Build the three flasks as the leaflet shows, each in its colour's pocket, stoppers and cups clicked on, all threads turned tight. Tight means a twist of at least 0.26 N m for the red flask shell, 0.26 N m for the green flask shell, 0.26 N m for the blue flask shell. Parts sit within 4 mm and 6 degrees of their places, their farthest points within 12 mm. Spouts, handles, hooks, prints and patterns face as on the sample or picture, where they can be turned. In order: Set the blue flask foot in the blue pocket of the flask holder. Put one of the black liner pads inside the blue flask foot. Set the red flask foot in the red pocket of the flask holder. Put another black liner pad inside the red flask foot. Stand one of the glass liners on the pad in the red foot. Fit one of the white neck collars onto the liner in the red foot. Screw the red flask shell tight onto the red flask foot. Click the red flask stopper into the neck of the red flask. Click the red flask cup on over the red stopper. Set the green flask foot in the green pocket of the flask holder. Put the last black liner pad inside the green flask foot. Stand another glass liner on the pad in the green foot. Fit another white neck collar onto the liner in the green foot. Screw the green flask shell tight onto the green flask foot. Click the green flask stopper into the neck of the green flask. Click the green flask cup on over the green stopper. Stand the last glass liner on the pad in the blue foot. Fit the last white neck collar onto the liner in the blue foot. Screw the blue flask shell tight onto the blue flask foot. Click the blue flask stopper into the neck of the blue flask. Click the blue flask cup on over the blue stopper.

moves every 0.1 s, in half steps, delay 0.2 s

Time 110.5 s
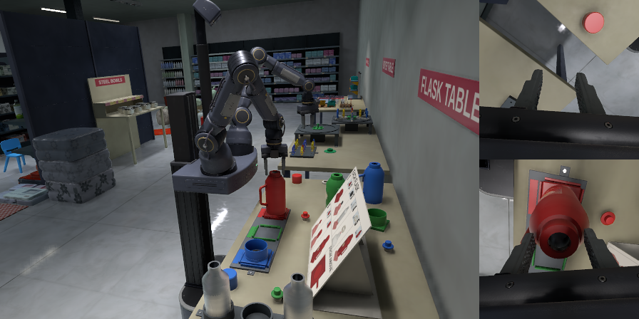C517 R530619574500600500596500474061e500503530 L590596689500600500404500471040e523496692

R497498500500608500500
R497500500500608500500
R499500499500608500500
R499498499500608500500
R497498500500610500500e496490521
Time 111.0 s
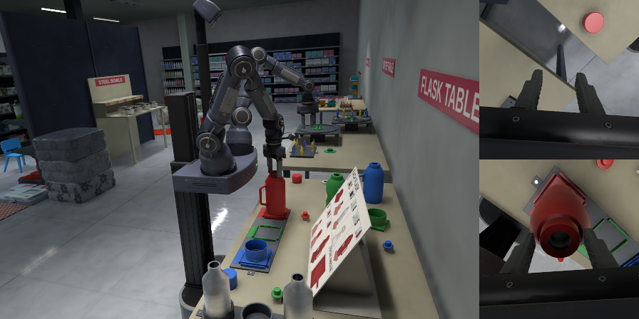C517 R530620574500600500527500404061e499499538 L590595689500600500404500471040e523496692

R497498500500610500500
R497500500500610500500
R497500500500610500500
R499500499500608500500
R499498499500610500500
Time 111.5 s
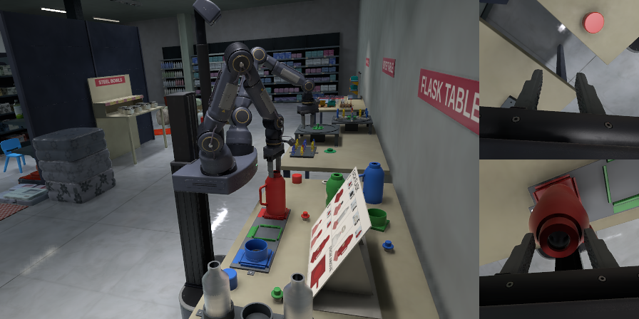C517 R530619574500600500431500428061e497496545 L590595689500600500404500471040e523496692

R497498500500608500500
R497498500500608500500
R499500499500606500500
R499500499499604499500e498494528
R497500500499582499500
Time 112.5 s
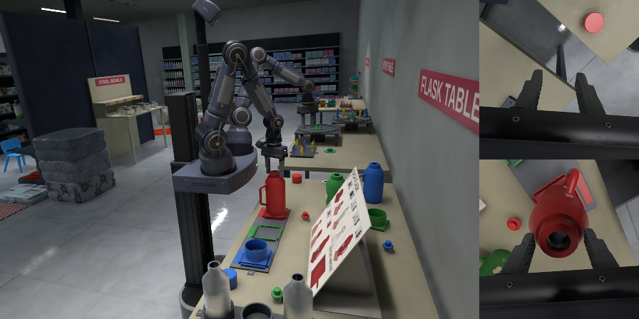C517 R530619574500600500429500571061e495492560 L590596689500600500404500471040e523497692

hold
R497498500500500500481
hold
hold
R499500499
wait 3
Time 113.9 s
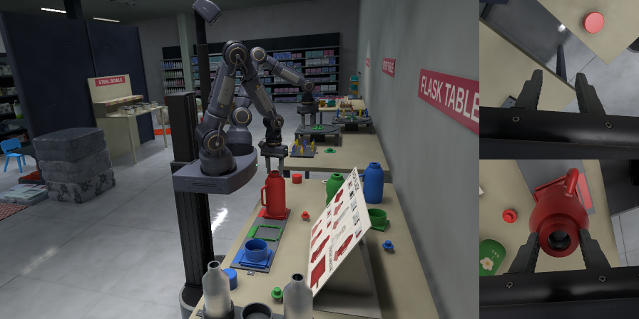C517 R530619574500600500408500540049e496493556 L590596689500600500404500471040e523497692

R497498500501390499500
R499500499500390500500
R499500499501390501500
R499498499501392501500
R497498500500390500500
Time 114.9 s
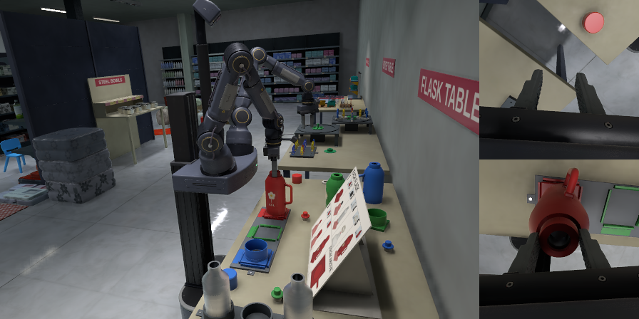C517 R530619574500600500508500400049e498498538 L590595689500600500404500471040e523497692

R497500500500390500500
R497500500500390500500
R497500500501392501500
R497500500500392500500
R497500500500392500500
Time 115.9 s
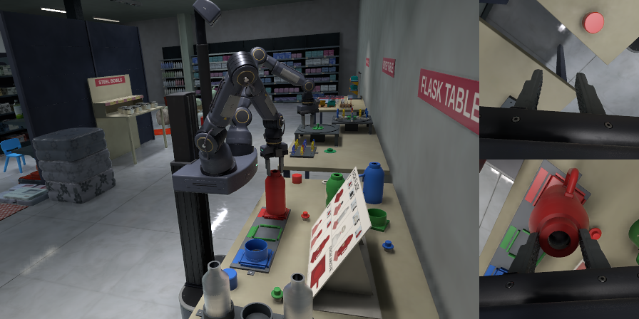C517 R530619574500600500584500554049e501507524 L590595689500600500404500471040e523496693

R497500500500390500500
R497500500500398500500
R497500500500414500500e508524477
R497500500500450500500
R497500500500484500500
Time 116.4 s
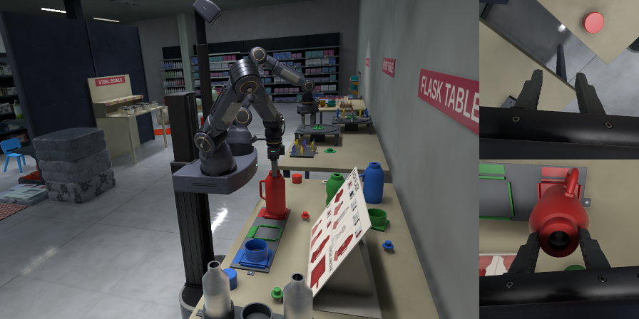C517 R530618574500600500502500600049e503513518 L590595689500600500404500471040e523496693

hold
hold
R497500500500500500512
hold
hold
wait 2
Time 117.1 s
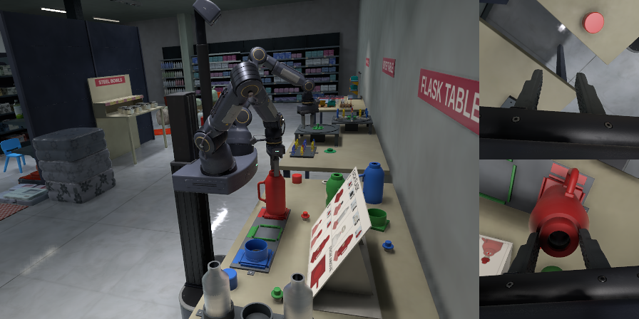C517 R530618574500600500487500599049e503514517 L590595689500600500404500471040e523496692

hold
hold
hold
R499498499500536500500
R499498499500574500500
R497500500500596500500
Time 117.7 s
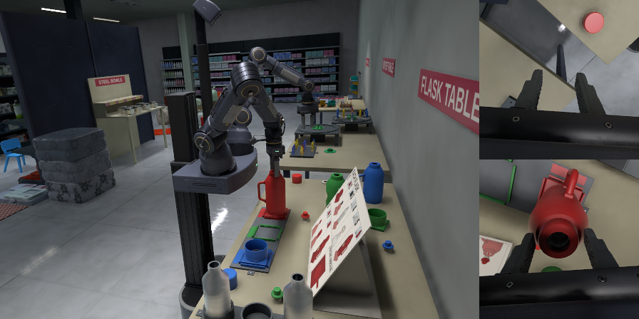C517 R530619574500600500497500600061e503513518 L590595689500600500404500471040e523496693

R497500500500604500500
R497498500500610500500
R499498499500610500500e493482521
R499500499500610500500
R499500499500610500500
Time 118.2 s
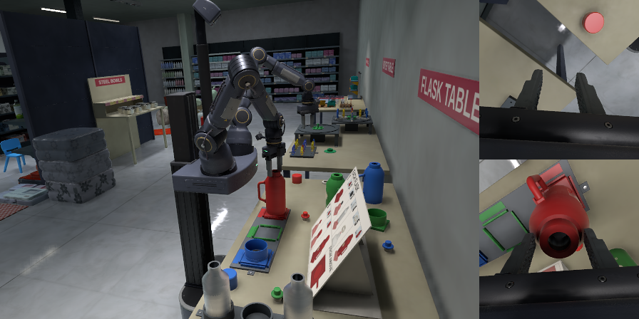C517 R530619574500600500581500558061e501507524 L590596689500600500404500471040e523496692

R497498500500610500500
R497498500500612500500
R497498500500610500500
R497500500500608500500
R497500500500612500500e497488523
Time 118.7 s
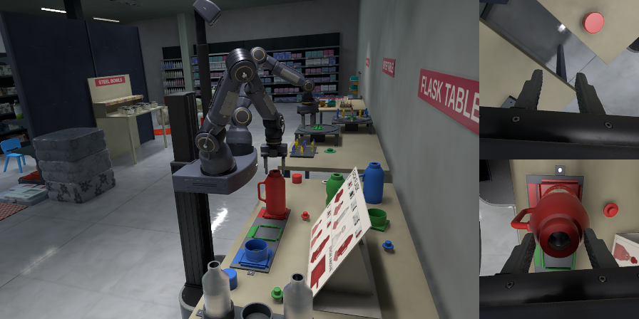C517 R530618574500600500592500461061e499502532 L590595689500600500404500471040e523497692

R497498500500612500500
R499498499500610500500
R499500499500608500500
R499500501500610500500
R497498500500608500500
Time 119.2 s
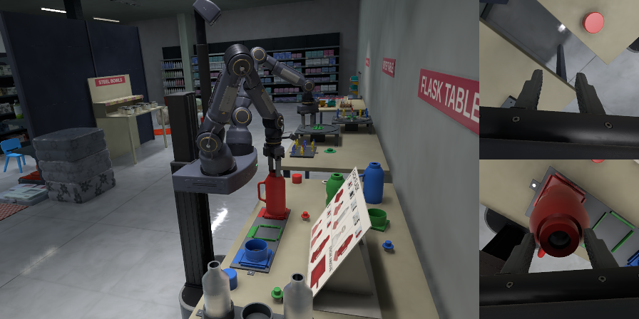C517 R530619574500600500512500401061e497498539 L590595689500600500404500471040e523496692

R499498499500610500500
R499500499500608500500
R497500500500610500500
R497498500500608500500e497492523
R497498500500608500500
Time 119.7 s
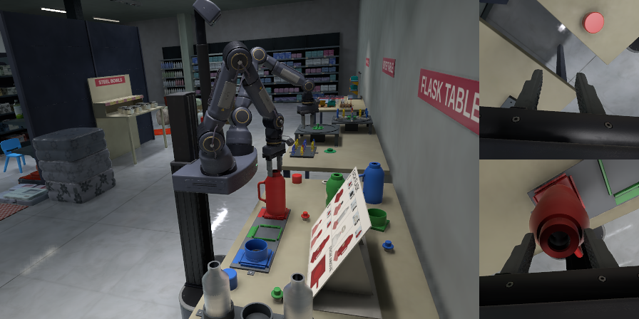C517 R530619574500600500421500439061e496495547 L590596689500600500404500471040e523496692

R499500499500608500500
R499500499500608500500
R497500500500608500500
R497500500500600500500
R496498499500584500500
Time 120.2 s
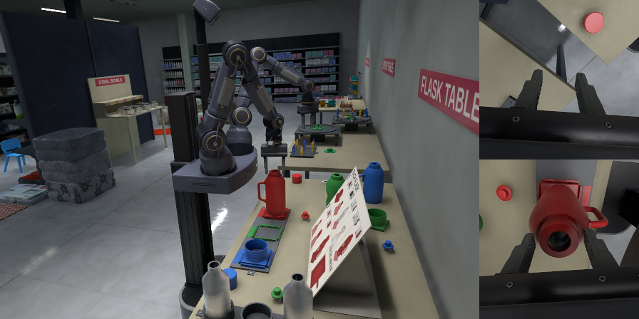C517 R530619574500600500407500537061e495492556 L590596689500600500404500471040e523496693

R499498499499552499500
R499500499499518499500
hold
hold
R497498500501500499481
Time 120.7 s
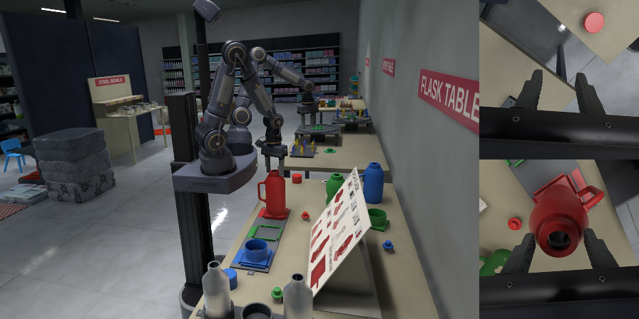C517 R530619574500600500429500570061e494492560 L590596689500600500404500471040e523496693

hold
hold
hold
hold
hold
hold
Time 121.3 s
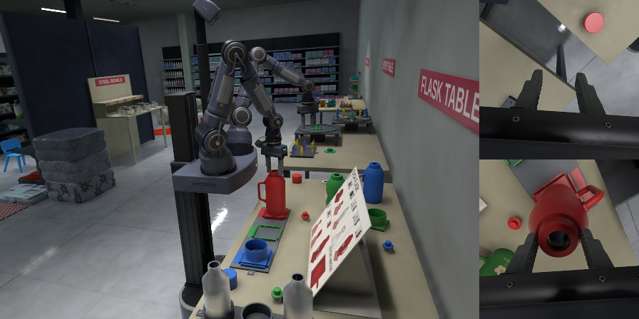C517 R530618574501600500429500571049e494492560 L590596689500600500404500471040e523496693

hold
R496500499500462500490
R496500499500424500500
R497500497500404500500
R499500499499396501500
R499500499500392500500
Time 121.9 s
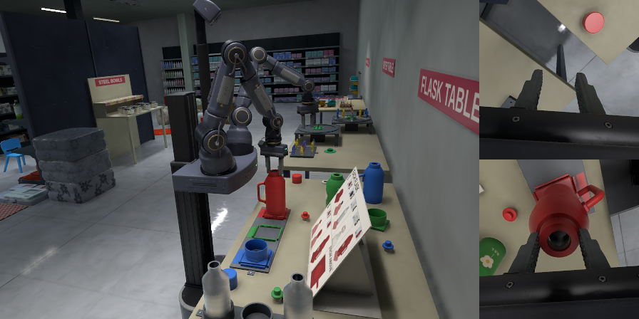C517 R530618574501600500409500540048e495492555 L590596689500600500404500471040e523496693

R496498499500392500500
R497498500500390500500
R499498499500390500500
R499498499500392500500
R497498500500392500500
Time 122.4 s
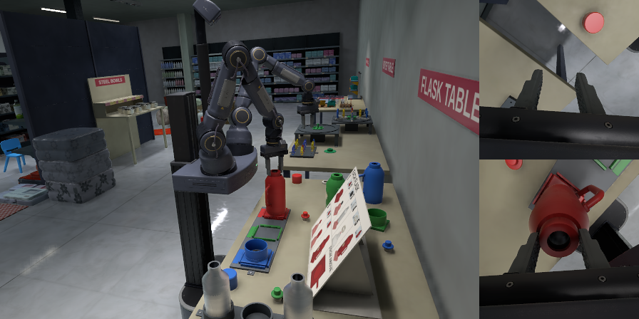C517 R530618574500600500418500442048e496494547 L590596689500600500404500471040e523496693

R497498500500390500500
R499498499501392499500e505514466
R499500499501392499500
R497498500501390499500
R499498501500390500500
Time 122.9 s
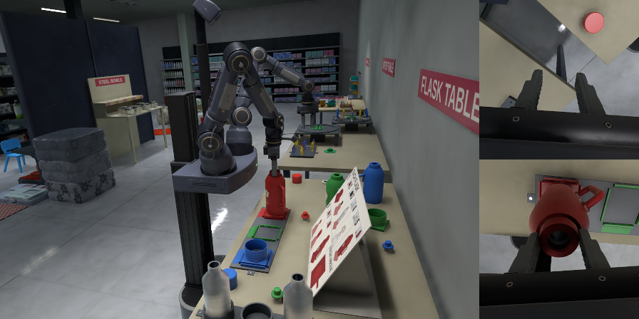C517 R530618574500600500507500400048e497498539 L590595689500600500404500471040e523496693

R499498501500388500500
R497500500501392499500
R497500500503392500500
R497498500501392501500
R499498501501390501500e505522469
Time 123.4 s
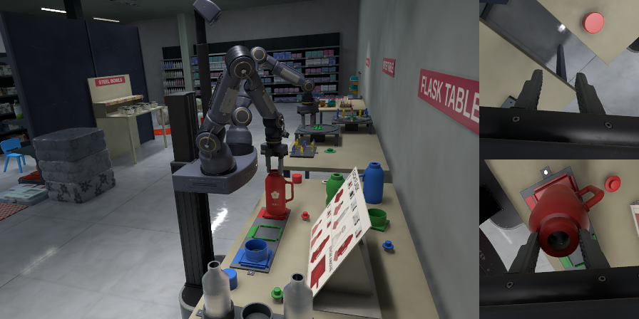C517 R530618574500600499589500455048e499501532 L590595689500600500404500471040e523496693

R497500500501392501500
R496500501503390500500
R496500501501390501500
R496498501501390501500
R497498500501390501500
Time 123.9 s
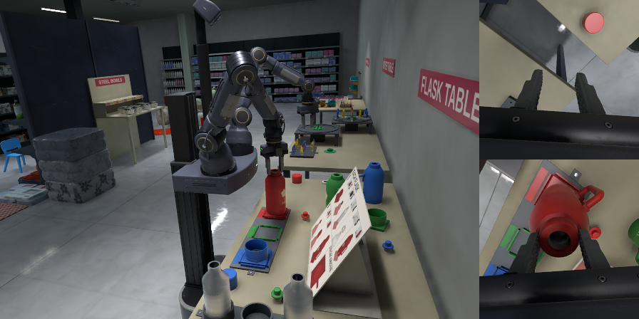C517 R530618574500600499584500554048e500506525 L590595689500600500404500471040e523497692

R497498500501392501500e508526469
R497498500500400500500
R497496500500414500500
R497496500500448500500
R497498500501482501500
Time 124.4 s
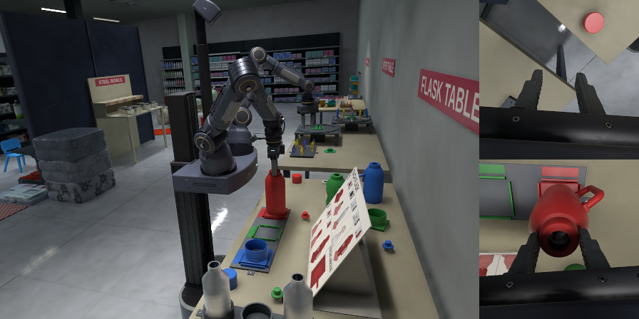C517 R530618574501600500503500600048e501512518 L590595689500600500404500471040e523496692

hold
R497498500500500500500
hold
hold
R497496500
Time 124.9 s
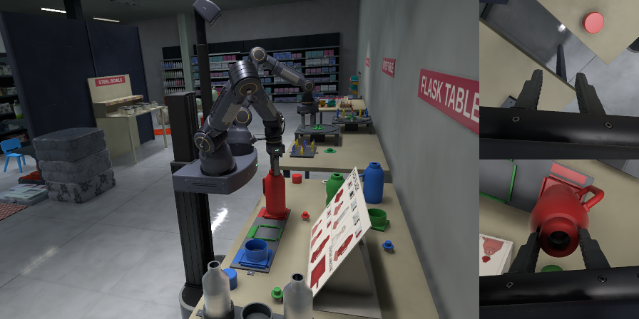C517 R530617574501600500487500599048e501512518 L590595689500600500404500471040e523496693

R497494500
R497492500
hold
R499496499
hold
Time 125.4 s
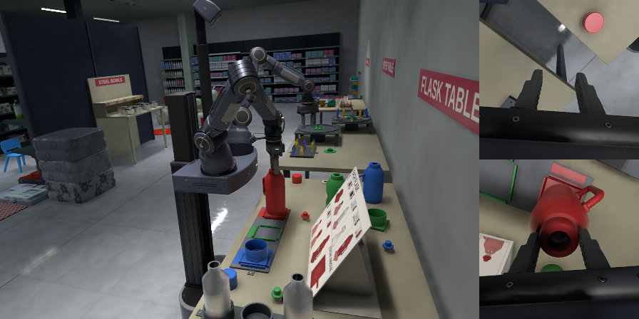C517 R530616574501600500487500599048e500512518 L590595689500600500404500471040e523496692

hold
hold
R497498500500536500500
R497498500500572500500
R497498500500586500500
R497498500500580500500e497488514
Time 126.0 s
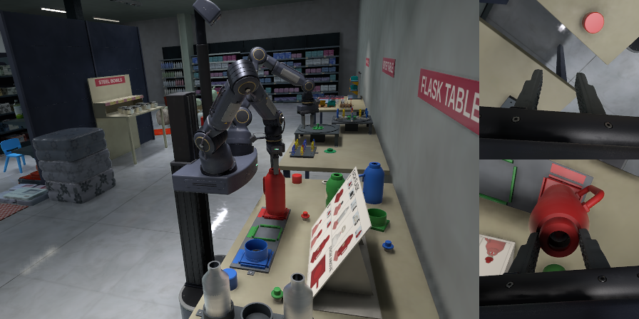C517 R530616574500600500505500600048e500510520 L590595689500600500404500471040e523496692

R497500500500550500500
hold
R497504500500502500500
R497506500
R499506499
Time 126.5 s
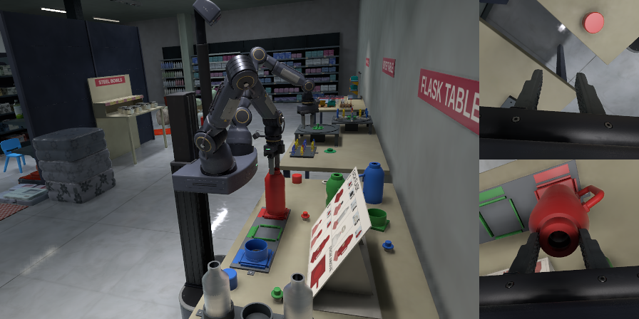C517 R530616574500600500549500587048e500508522 L590595689500600500404500471040e523496693

R499506499
hold
R497502500
hold
hold
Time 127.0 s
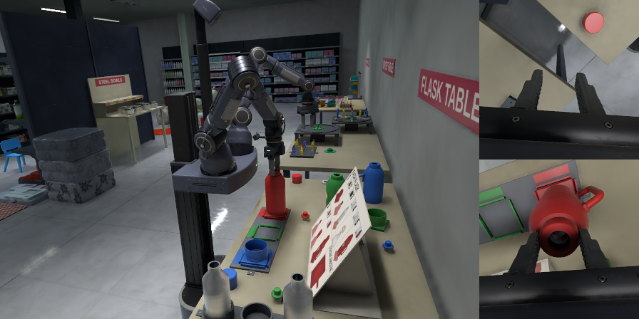C517 R530618574500600500549500587048e501509522 L590595689500600500404500471040e523496693

R497502500500518500500
R497500500500542500500
R497500500500572500500
R497500500499596499500
R497500500499608499500
R497500500500608500500
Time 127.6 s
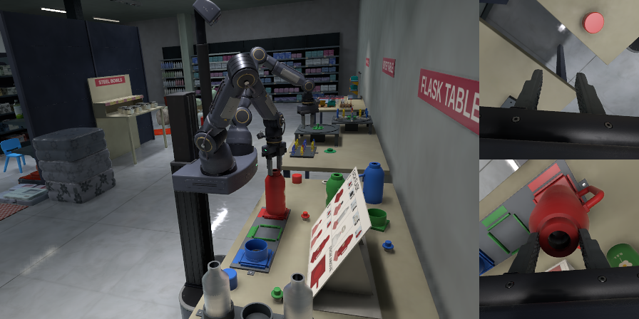C517 R530618574500600500585500552048e500506525 L590595689500600500404500471040e523496692

R497500500500610500500
R499500501500608500500
R499500501500610500500
R499500501500610500500
R497500500500610500500e497490520
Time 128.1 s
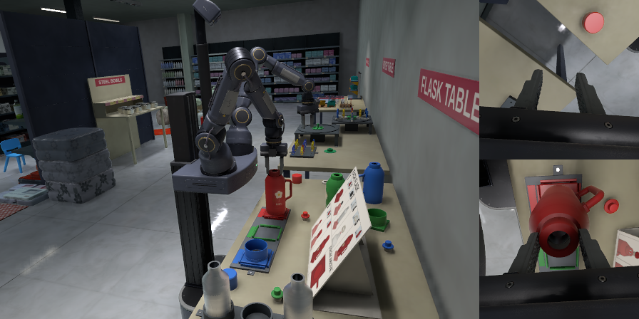C517 R530618574500600500589500454048e498501533 L590595689500600500404500471040e523496692

R497500500500610500500
R497500500501608501500
R499500499501610501500
R499500501501610501500
R499500501500610500500
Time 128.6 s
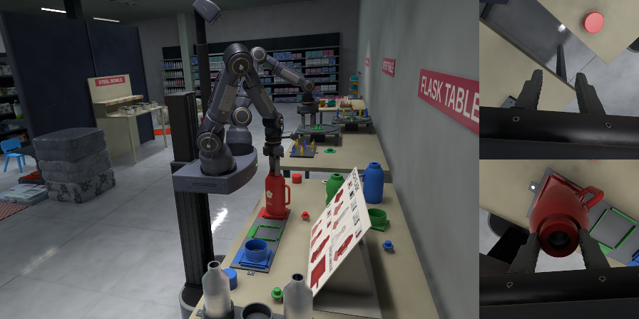C517 R530618574500600500505500400048e497497540 L590595689500600500404500471040e523496693

R499500501500610500500
R497500500501610501500
R497500500501608501500
R497500500500608500500
R497500500501608499500e496494524
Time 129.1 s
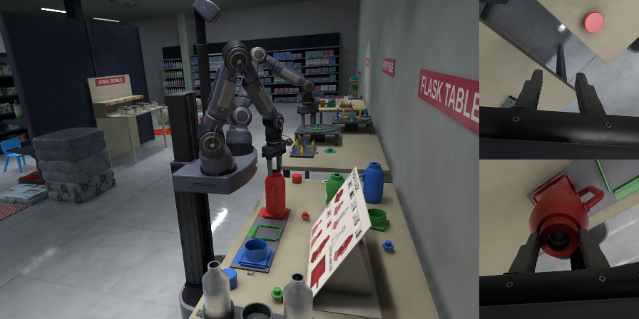C517 R530618574500600500417500445048e496494548 L590595689500600500404500471040e523496693

R497500500501608499500
R497500500503608500500
R497500500500602500500
R497500500500580500500
R499500499500556500500
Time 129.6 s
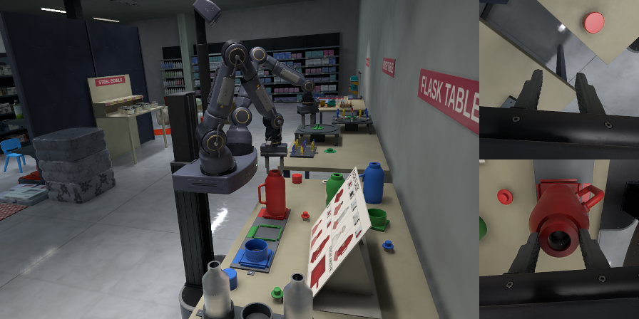C517 R530618574500600500409500541048e494492557 L590596689500600500404500471040e523496693

R497498500500528500500
hold
hold
R497500497
hold
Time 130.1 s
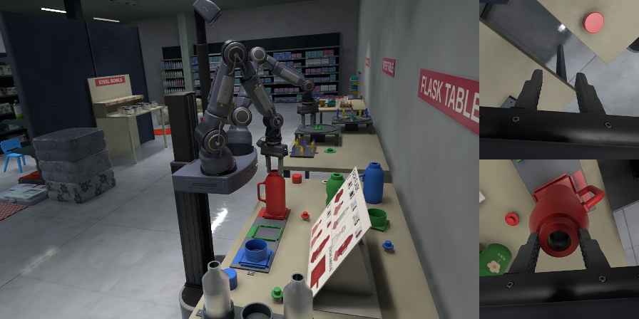C517 R530618574500600500423500563048e494492560 L590596689500600500404500471040e523496693

R497500500500500500513
R497500500
hold
hold
hold
hold
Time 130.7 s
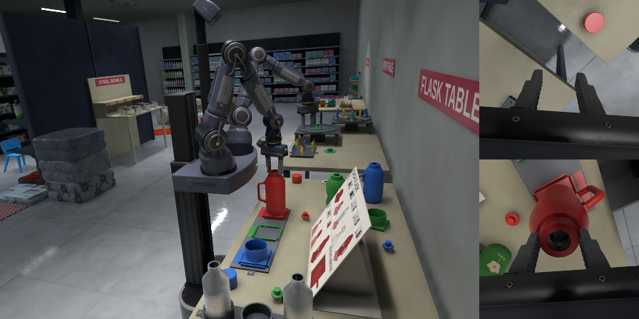C517 R530618574500600500423500563048e494492559 L590596689500600500404500471040e523496693

hold
hold
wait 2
R499498499500496500500
R499498499500476500500
R499500499500450500500
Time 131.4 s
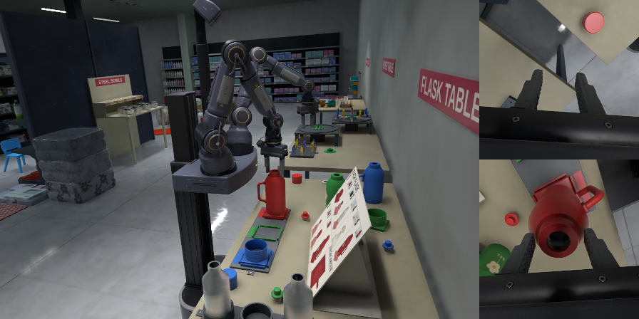C517 R530619574500600500422500563061e494492559 L590596689500600500404500471040e523496693

R497500500500422500500
R496498499500402500500e504508462
R496498499500392500500
R499500499501390499500
R499500499500392500500
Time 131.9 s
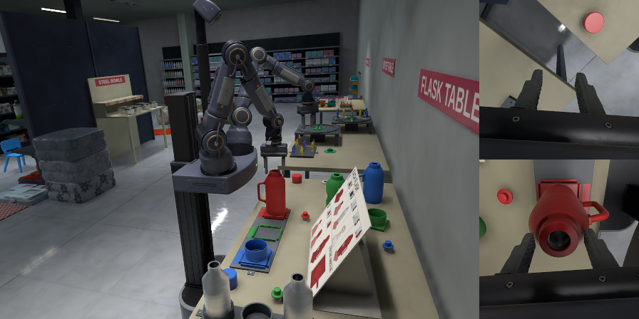C517 R530618574500600500400500502061e495493552 L590596689500600500404500471040e523496693

R499498499500390500500
R497498500500390500500
R497500500500392500500
R497500500500392500500
R499500499500392500500
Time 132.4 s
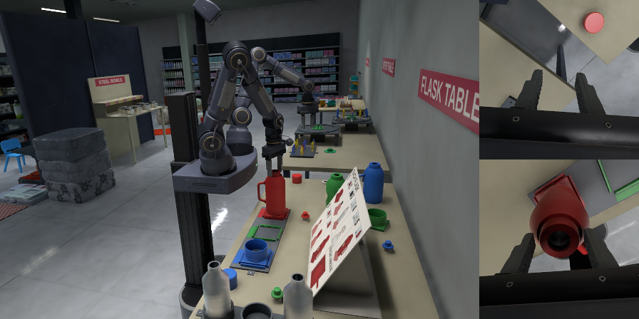C517 R530618574500600500447500415061e496496544 L590595689500600500404500471040e523496692

R499500499500392500500
R499498499500388500500e508516466
R497498500500390500500
R497500500500392500500
R497500500500390500500
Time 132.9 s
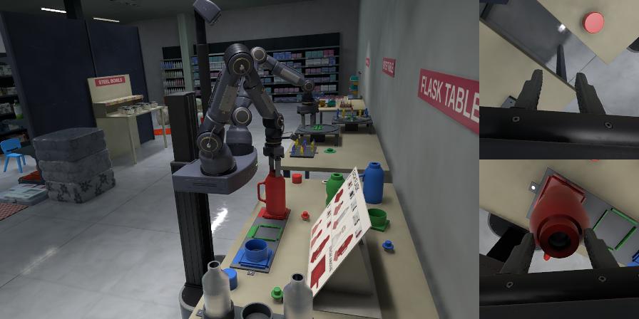C517 R530618574500600500546500411061e498499536 L590595689500600500404500471040e523496693

R499500499500390500500
R497500497500390500500
R497500500500392500500
R497498500500392500500
R497498500500390500500e505522469
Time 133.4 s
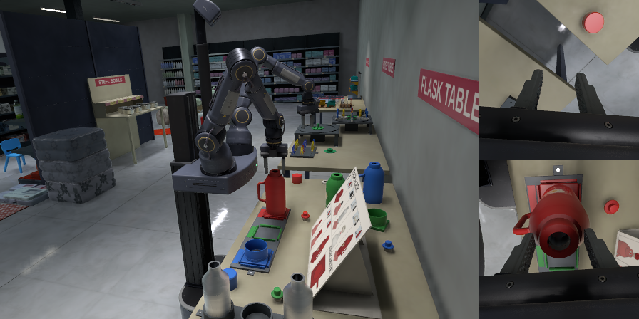C517 R530619574500600500600500494061e500504529 L590596689500600500404500471040e523496693

R499500499500392500500
R499500499501392499500
R497498500501392499500
R497500500500390500500
R499500499500390500500
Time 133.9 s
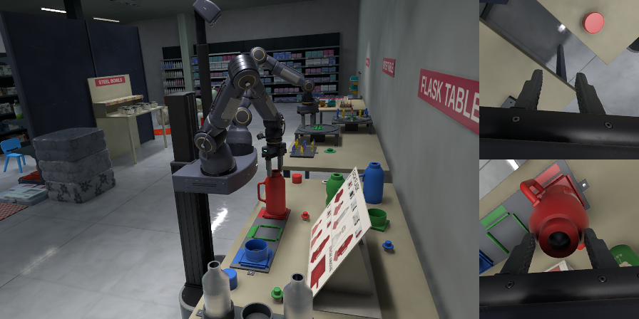C517 R530618574500600500557500582061e501509522 L590595689500600500404500471040e523497692

R497500500500396500500
R497498500500412500500
R497498500501436499500e504520482
R499500499501466499500
R497500500500488500500
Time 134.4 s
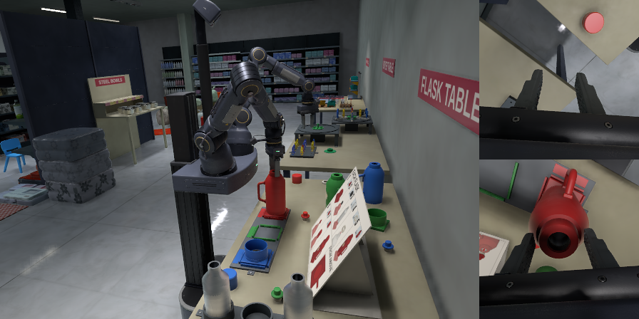C517 R530618574500600500468500595061e503515516 L590595689500600500404500471040e523496692

hold
hold
R499500499500502500483
hold
hold
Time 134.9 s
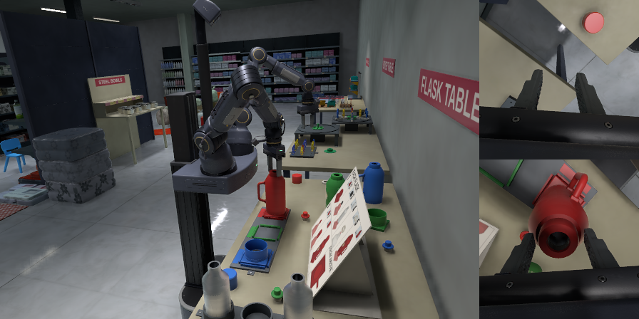C517 R530618574500600500459500591061e503516515 L590596689500600500404500471040e523496692

hold
hold
R497498500500500500493
R497498500500504500500
R497498500500520500500
